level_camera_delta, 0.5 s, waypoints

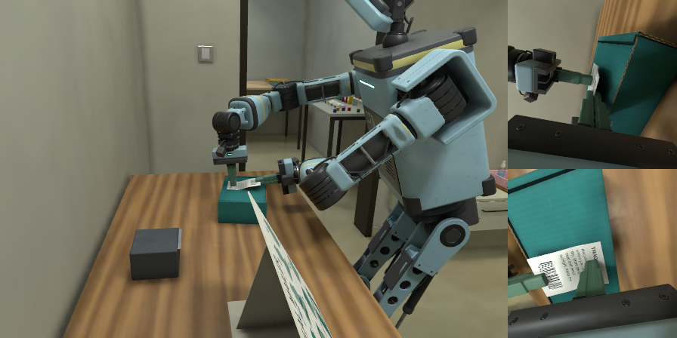R -60 466 1206, 11 99 -1, -99 11 2, 0. L 28 460 1207, -98 20 1, 20 98 0, 0. Base. Camera 1333, 1 33 95, 100 -2 0

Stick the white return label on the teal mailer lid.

R500504500500500500501 L521491499500500498512 B500500500
